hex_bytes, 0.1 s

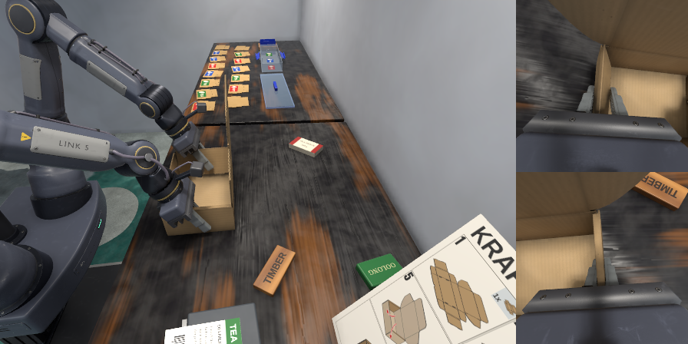R -137 499 446, 46 89 4, 10 0 -100, 9. L -157 486 672, 51 86 -3, 9 -9 -99, 28. Base. Camera 1307, -1 61 79, 100 2 0

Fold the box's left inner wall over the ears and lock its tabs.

8017FB80180080A80AAFF7FF7DF8048D6819874E3B800800800
